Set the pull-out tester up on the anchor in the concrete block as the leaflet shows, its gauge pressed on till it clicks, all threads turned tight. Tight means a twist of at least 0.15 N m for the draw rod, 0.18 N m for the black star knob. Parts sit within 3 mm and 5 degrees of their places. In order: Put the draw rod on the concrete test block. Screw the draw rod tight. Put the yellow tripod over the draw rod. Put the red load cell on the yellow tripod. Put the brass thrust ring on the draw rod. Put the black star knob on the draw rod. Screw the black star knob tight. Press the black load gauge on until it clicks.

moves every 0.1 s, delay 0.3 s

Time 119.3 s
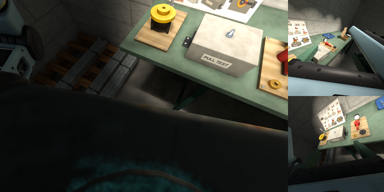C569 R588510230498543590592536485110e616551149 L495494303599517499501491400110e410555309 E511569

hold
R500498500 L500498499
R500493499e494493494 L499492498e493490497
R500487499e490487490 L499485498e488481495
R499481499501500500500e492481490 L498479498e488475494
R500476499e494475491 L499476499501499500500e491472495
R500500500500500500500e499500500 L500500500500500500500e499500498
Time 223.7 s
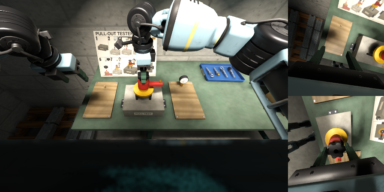C553 R498581335499600500502500600054e571533307 L431577325497595532600500507068e367527266 E500553

R503499498500554500500e501491499
R502499498499554500500
R502499497499553500500
R502499497499554500500
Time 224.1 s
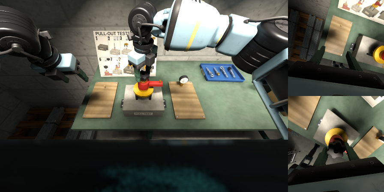C553 R498581335498600501581501558054e571530307 L431577325497595532600501507068e367527266 E500553

R501499497499553501500
R501498497499553501500
R501498497499553501500
R500498497500554502500
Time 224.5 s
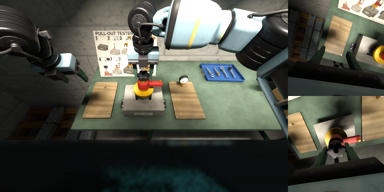C553 R498581335499600501600501491054e571528306 L431577325497595532600501507068e367527266 E500553

R500498497500554502500
R500498498500553502500e501490498
R500498498500551502500
R499498499501531501500
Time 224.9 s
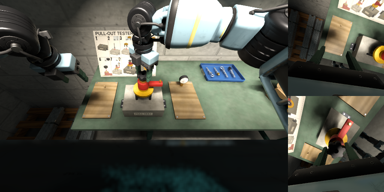C553 R499581335501600501561500421054e571526306 L431577325497595532600501507068e367527266 E500553

R499498499501510501500
hold
hold
R500498499501500500514
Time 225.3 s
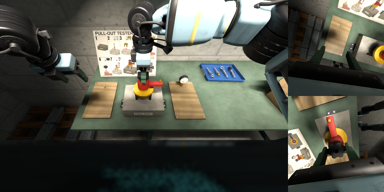C553 R498580335500600500498500400054e570523305 L431577324497595532600501507068e367527266 E500553

hold
hold
hold
R500500501500496500500
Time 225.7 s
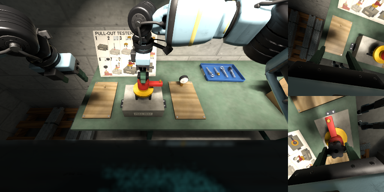C553 R498580334500600500496500400061e570522305 L431577324497595532600501507068e367527266 E500553

R500500500500477500500
R499500499500456500500
R500500500500447500500
R500500500500446499500
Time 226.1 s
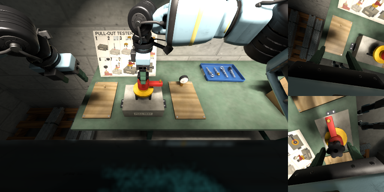C553 R498580335500600501498501400068e571522305 L431577324497595532600501507068e367527266 E500553

R500501500501447499500
R499500500501447500500
R500500500500446500500
R501500500500446499500
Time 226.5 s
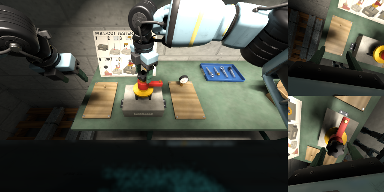C553 R498580334500600500573501432068e571526306 L431577324497595532600501507068e367527266 E500553

R500500500501446499500
R500500500501446499500
R500500500500446499500
R500500500500446499500
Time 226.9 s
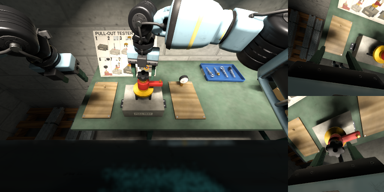C553 R498580334499600501600501507068e571529307 L431577324497595532600501507068e367527266 E500553

R500500500500446500500
R500500500500446500500
R500500500500446499500
R500500500500446499500
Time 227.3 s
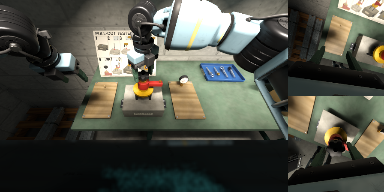C553 R498580334499600501563500578068e571531307 L431577324497595532600501507068e367527266 E500553

R499500500500446500500e500500500
R500500500500446500500
R500500500501446499500
R500500500501446499500
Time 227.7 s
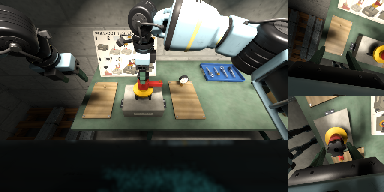C553 R498580334499600500485499599068e571533307 L431577324497595532600501507068e367527266 E500553

R500500500500446499500
R500500500500447499500
R500500500500446499500
R500500500500446499500
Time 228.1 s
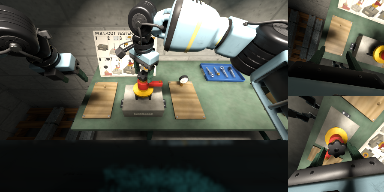C553 R498580335499600501423499564068e571533307 L431577324497595532600501507068e367527266 E500553

R500500500500446500500
R500500500500447500500
R500500500500446499500
R500500500500450499500
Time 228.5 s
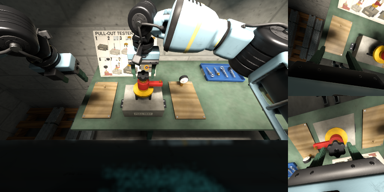C553 R498580335499600501401500488068e571535308 L431577324497595532600501507068e367527266 E500553

R500500500500469499500
R500500500500489500500
hold
R500500500500500500460
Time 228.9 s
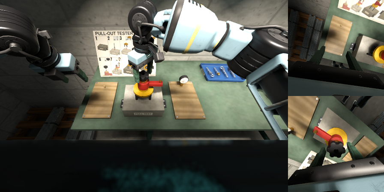C553 R498580335499600500439500421068e571536308 L431577324497595532600501507068e367527266 E500553

R500501500500500500460
R500500500500501500460
R500500500500501500460
R500500499500500500490
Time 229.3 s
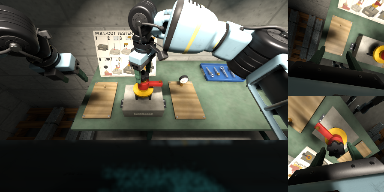C553 R498580335499600500447500415068e571536308 L431577324497595532600501507068e367527266 E500553

R500500499500500500490
R500500500500504500490
R500500500500523500500
R500500500500543500500
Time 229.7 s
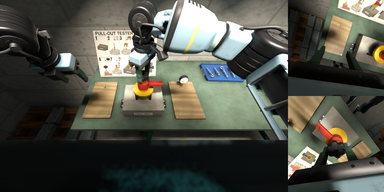C553 R498580335499600501447500415049e571536308 L431577324497595532600501507068e367527266 E500553

R500500500500552501500
R500500500500553501500e501494499
R500500500500554501500
R501500500500555501500
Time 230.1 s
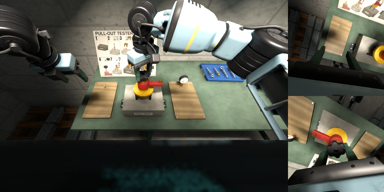C553 R498580335499600501411500455049e571536308 L431577324497595532600501507068e367527266 E500553

R501500500500554501500
R501499500500554501500
R501499500500555502500
R502499500501555502500
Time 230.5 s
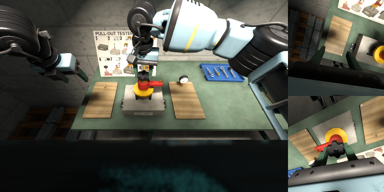C553 R498580335500600500403500525049e571534308 L431577325497595532600501507068e367527266 E500553

R502499500501554502500
R502499500501554502500
R502499500501554502500
R502499499501554501500e505493498
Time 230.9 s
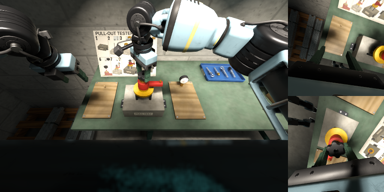C553 R498580335500600500462500592049e570533307 L431577325497595532600501507068e367527266 E500553

R503499499502553501500
R503499499502554501500
R503499498501554501500
R502499498501554500500
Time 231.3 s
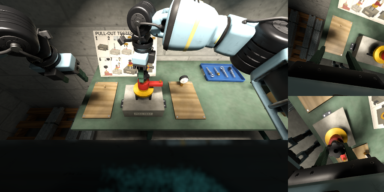C553 R498580335499600499541501591049e571531307 L431577325497595532600501507068e367527266 E500553

R502499498501554500500
R502499498501554500500
R502498497500554500500
R501498497500554501500e501491498
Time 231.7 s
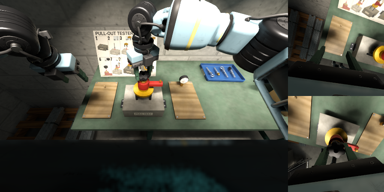C553 R498580335499600500595501532049e571530307 L431577325497595532600501507068e367527266 E500553

R501498497500554501500
R501498497500553501500
R500498498500553501500
R500498498500554501500
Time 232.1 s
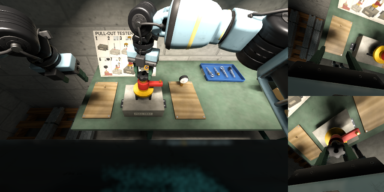C553 R498581335499600500592501460049e571528306 L431577325497595532600501507068e367527266 E500553

R500498498500554501500
R500498498501550501500
R500498499501530501500
R500498499501511501500
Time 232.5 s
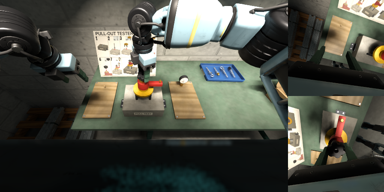C553 R498581335500600500533500406049e570526306 L431577325497595532600501507068e367527266 E500553

hold
hold
R500498499501499501519
hold
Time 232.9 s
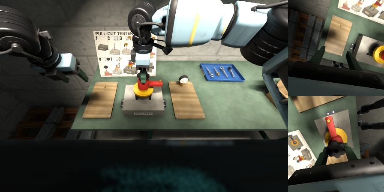C553 R499581335500600500496500400049e570524306 L431577325497595532600501507068e367527266 E500553

hold
hold
R499500501500496500500
R499500500500478500500
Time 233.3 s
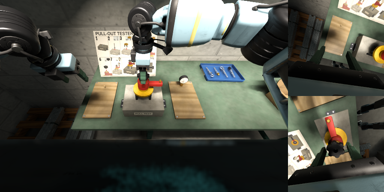C553 R498580335500600500497500400068e571524306 L431577325497595532600501507068e367527266 E500553

R500500500500458500500
R501500500501449500500
R500500500501448499500
R500500500500447499500
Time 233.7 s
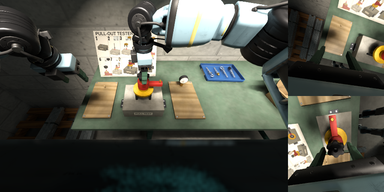C553 R498580335499600500520501402068e571525306 L431577325497595532600501507068e367527266 E500553

R500500500500448499500
R500500500500448499500
R500500500500447500500
R500500500500447500500
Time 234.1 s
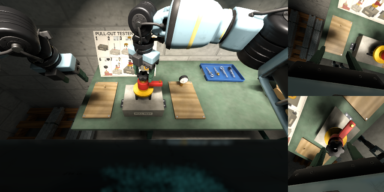C553 R498581335499600500584501446068e571527307 L431577325497595532600501507068e367527266 E500553

R500500500501448499500
R499500500501447499500
R499500500500447500500
R500500500500448500500e501501500
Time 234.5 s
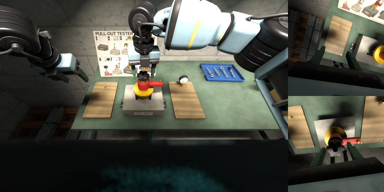C553 R498580335499600500597501524068e571530307 L431577325497595532600501507068e367527266 E500553

R501500500500448499500
R500500500500447499500
R500500500500447500500
R500500500500447500500
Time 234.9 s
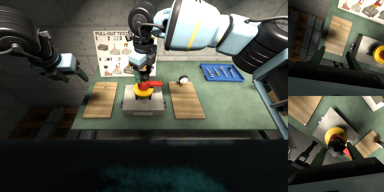C553 R498580335499600501551500586068e571532307 L431577325497595532600501507068e367527266 E500553

R500500500501448499500
R500500500501447499500
R500500500500447499500
R500500500500447499500
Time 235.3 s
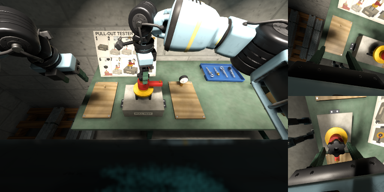C553 R498580335499600501463499593068e571533308 L431577325497595532600501507068e367527266 E500553

R500500500500448500500
R500500500500447500500
R500500500500447499500
R500500500500447499500
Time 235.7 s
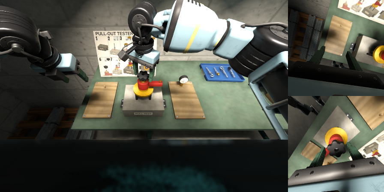C553 R498580335499600501412499547068e571534308 L431577325497595532600501507068e367527266 E500553

R500500500500451499500
R500500500500469499500
hold
R500500500500499500500
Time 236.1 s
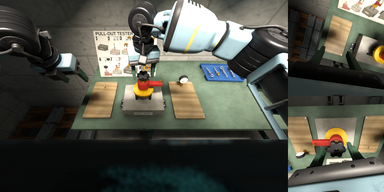C553 R498580335499600501405499469068e571536308 L431577325497595532600501507068e367527266 E500553

R500500500500500500460
R500500500500500500460
R500500500500500500460
R500500500500501500460
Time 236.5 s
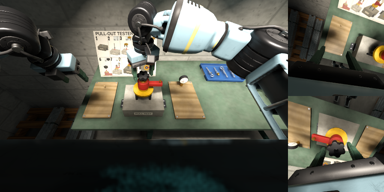C553 R498580335500600501412500453068e571536308 L431577325497595532600501507068e367527266 E500553

R500500500500504500490
R500500500500522501490
R500500500500542501490
R501500500500551501500
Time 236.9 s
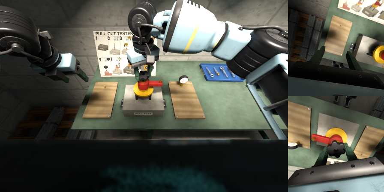C553 R498580335500600501411500455049e571536308 L431577325497595532600501507068e367527266 E500553

R501500500500553501500e502495500
R501500500500553501500
R501500500500553502500
R502500500501553502500
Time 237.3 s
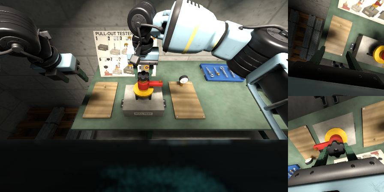C553 R498580335500600501401500514049e571536308 L431577325497595532600501507068e367527266 E500553

R502500500501553502500
R502500500501552502500
R502499500501553502500
R503499499501553502500e505494499
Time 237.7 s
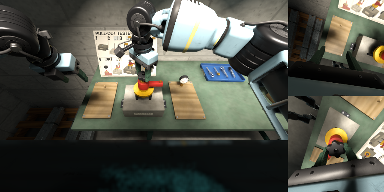C553 R498580334500600500442500581049e570534307 L431577324497595532600500507068e367527266 E500553

R503499499502553501500
R503499499501553501500
R503499498501552501500
R503499498501553500500
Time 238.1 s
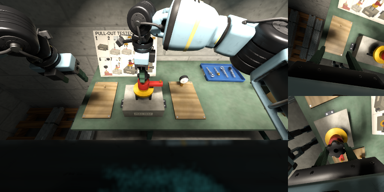C553 R498580335500600499519501598049e571532307 L431577324497595532600501507068e367527266 E500553

R502499498501553500500
R502499498501552500500
R502499497500552500500
R502499497500553500500e501491498
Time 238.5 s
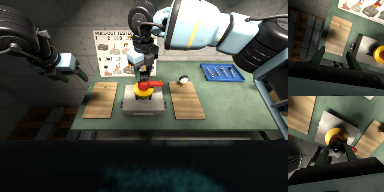C553 R498580335499600500584501554049e571531307 L431577324497595532600501507068e367527266 E500553

R501499497500553500500
R501499497500552501500
R501499497500553501500
R500498497500552501500
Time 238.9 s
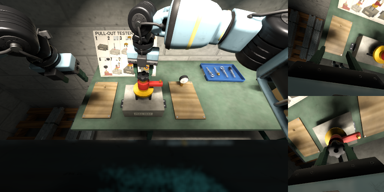C553 R498581335500600500595501468049e571528306 L431577325497595532600501507068e367527266 E500553

R500498498500552501500
R500498498500552501500
R500498498501549501500
R499498499501530501500
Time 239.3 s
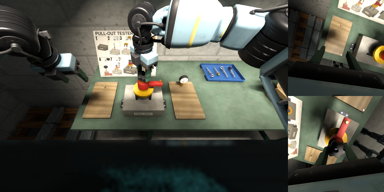C553 R498581335500600500543500410049e571526306 L431577325497595532600501507068e367527266 E500553

R499498499501511501500
hold
hold
R500498499501499501519
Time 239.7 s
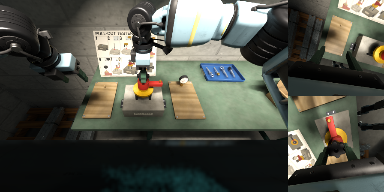C553 R498581335500600500497500400049e570524306 L431577325497595532600501507068e367527266 E500553

hold
hold
hold
R499500501500496501500
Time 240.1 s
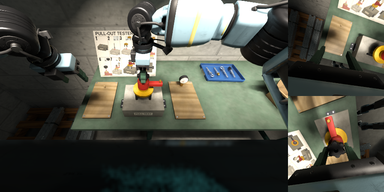C553 R498580335500600500497500400059e570524306 L431577325497595532600501507068e367527266 E500553

R499500500500478500500
R500500500500458499500
R500501500500449499500
R500501500501448500500
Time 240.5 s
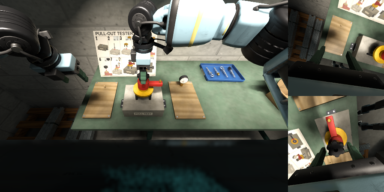C553 R498580335499600500511501401068e571525306 L431577325497595532600501507068e367527266 E500553

R500500500501447500500
R501500500500447499500
R500500500500447499500
R499500500500448499500
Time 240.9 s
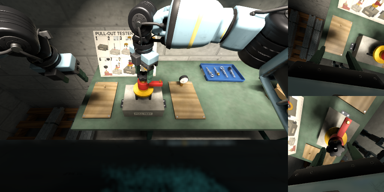C553 R498580335499600501572501430068e571527306 L431577325497595532600501507068e367527266 E500553

R500500500500448499500
R500500500500448500500e501501500
R500500500500448500500
R500499500501447500500
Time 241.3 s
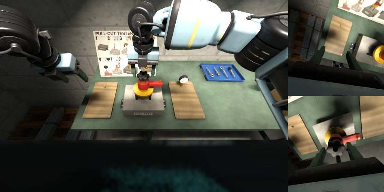C553 R498580335500600500600500504068e571529307 L431577325497595532600501507068e367527266 E500553

R500500500501447500500
R500500500500447499500
R500500500500448499500
R500500500500448499500
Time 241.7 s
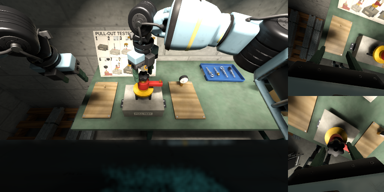C553 R498580335499600501566500575068e571531307 L431577325497595532600501507068e367527266 E500553

R500500500500448499500
R500500500500447500500
R500500500500447500500
R500500500500447499500
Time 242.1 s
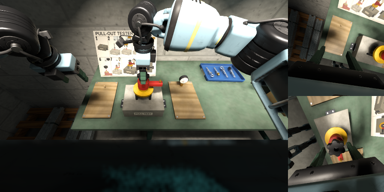C553 R498580335500600501492499600068e571532307 L431577325497595532600501507068e367527266 E500553

R500500500500448499500
R500500500500448500500
R500500500500447500500
R500500500501447499500
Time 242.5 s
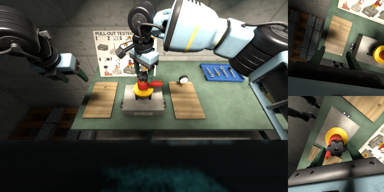C553 R498580335500600500417499556068e571535308 L431577325497595532600501507068e367527266 E500553

R500500500501447499500
R500500500500451499500
R500500500500470500500
hold
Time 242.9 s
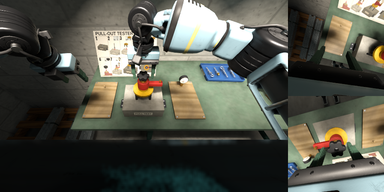C553 R498580335499600501401499488068e571535308 L431577325497595532600501507068e367527266 E500553

R500500500500499500500
R500500500500500500460
R500500500500500500460
R500500500500500500460
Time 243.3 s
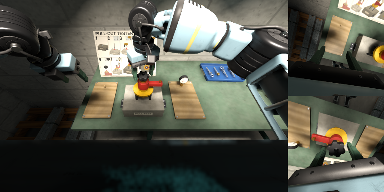C553 R498580335499600501412499453068e571536308 L431577325497595532600501507068e367527266 E500553

R500500500500500499460
R501500500500504500490
R501500500500523500490
R500500500499544500490
